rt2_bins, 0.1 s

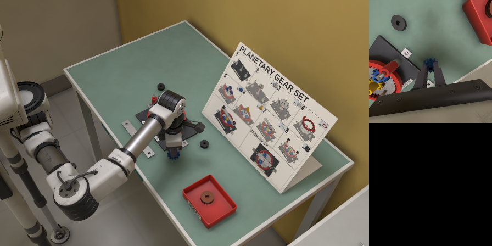R 621 -208 908, 1 0 -100, -37 -93 -1, 16. Base. Camera 311 -909 1932, 29 59 -76, 90 -44 0

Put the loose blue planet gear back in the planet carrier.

0 129 143 136 127 128 133 255 128 128 128
